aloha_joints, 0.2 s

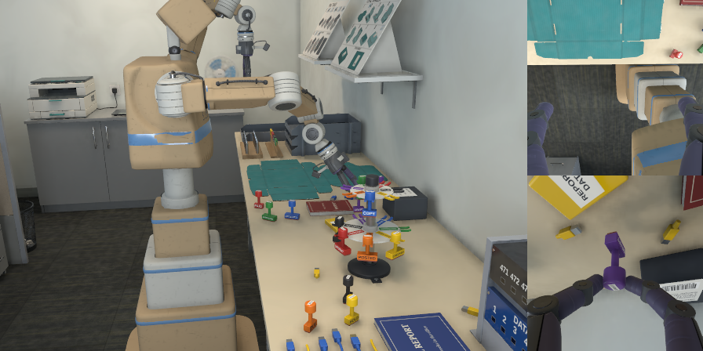R joints 94 2 -119 70 -67 -25 97, 565 -183 105, 55 -26 -79, 44 90 1, 18, tips 0 -19 145, 0 16 146. L joints 164 33 -117 121 -76 59 -100, 266 251 412, 0 0 -100, 0 -100 0, 126, tips 0 75 146, 0 -74 147. Torso joints 489. Base. Camera 104 -1643 635, 11 95 -29, 99 -12 -3
[2.870, 0.576, -2.048, 2.103, -1.327, 1.031, -1.748, 1.00, 0.000, 0.075, 0.146, 0.000, -0.074, 0.147, 1.643, 0.029, -2.078, 1.222, -1.178, -0.441, 1.701, 0.14, 0.000, -0.019, 0.145, 0.000, 0.016, 0.146, 0.489, 0.000, 0.000, 0.000]

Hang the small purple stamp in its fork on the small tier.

[2.870, 0.576, -2.048, 2.104, -1.327, 1.031, -1.748, 1.00, 0.000, 0.075, 0.146, 0.000, -0.074, 0.147, 1.763, 0.284, -2.071, 1.614, -1.138, -0.512, 1.628, 0.03, 0.000, -0.011, 0.142, 0.000, 0.004, 0.142, 0.489, 0.000, 0.000, 0.000]
